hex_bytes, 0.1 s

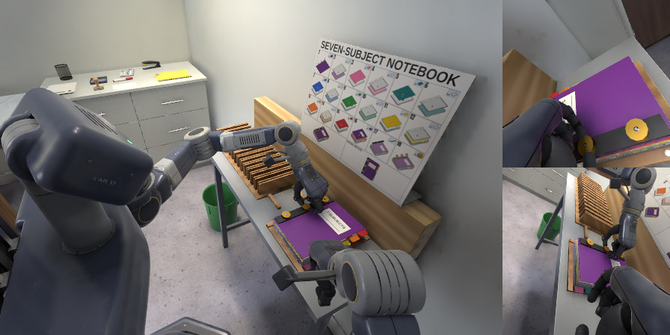R 127 479 264, 0 100 0, -1 0 100, 19, tips 17 24 106, 17 70 108, 6 44 74, -10 41 66, -21 39 60. L 162 550 531, -1 100 0, -65 -1 76, 9, tips 18 -29 107, 18 -63 109, 7 -44 64, -10 -41 58, -22 -41 52. Base. Camera 594, 0 60 80, 100 1 0

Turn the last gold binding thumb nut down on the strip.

800800800800800800CEF8008008008008008008008008008008008008008008008057FB8017FE807AADFFF8008008008008008008007F37ED800800800800800800800800800
